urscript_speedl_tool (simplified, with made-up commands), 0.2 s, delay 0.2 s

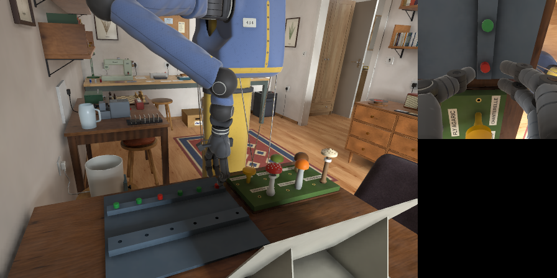R 44 468 821, -1 99 12, -37 -11 92, 36, tips 0 -30 177, 15 28 178, -15 28 178. Base. Camera 1293, 1 36 93, 100 -3 0

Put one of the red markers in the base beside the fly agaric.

speedl(in_tool([-0.002, -0.001, 0.001, 0.00, 0.00, 0.00]), a=5)
rq_move(196)
set_thumb([0.000, 0.006, -0.001])
set_index([0.000, -0.011, 0.000])
set_middle([0.000, -0.011, 0.000])
set_base([0.000, 0.000, 0.00])
